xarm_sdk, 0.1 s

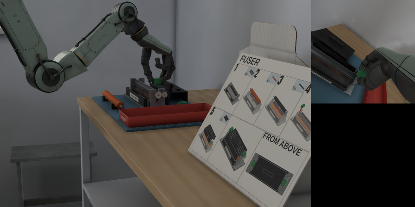R 653 79 126, 0 0 -100, 100 -9 0, 24, tips 20 35 148, 30 78 150, 8 78 149, -13 49 73. Base. Camera -44 -1432 411, 41 89 -22, 91 -42 1
arm.set_servo_cartesian([653.0, 79.3, 126.3, -179.9, 0.0, 84.9])
arm.set_gripper_position(174)
arm.move_thumb(19.7, 35.0, 148.0)
arm.move_index(30.3, 77.8, 149.8)
arm.move_middle(7.8, 77.6, 149.5)
arm.move_ring(-13.2, 48.6, 73.5)
base.move(0.0, 0.0, 0.0)

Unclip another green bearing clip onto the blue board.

arm.set_servo_cartesian([632.2, 70.8, 144.0, -179.8, 0.0, 84.9])
arm.set_gripper_position(65)
arm.move_thumb(22.8, 67.4, 135.3)
arm.move_index(28.0, 59.7, 144.0)
arm.move_middle(7.1, 59.6, 141.7)
arm.move_ring(-13.2, 49.6, 70.5)
base.move(0.3, 0.0, 0.0)
